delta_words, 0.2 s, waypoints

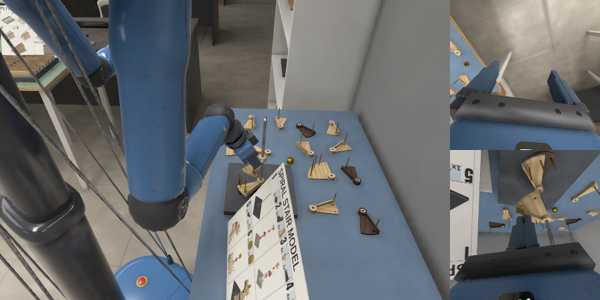R 83 621 691, 47 86 19, -39 1 92, 3. L -298 545 1132, 0 100 0, -81 0 59, 94. Base. Camera 1544, -1 64 77, 100 2 0

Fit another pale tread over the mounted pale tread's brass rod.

R left 1 down 29 tipaway 0 close 3 L right 0 B500500500
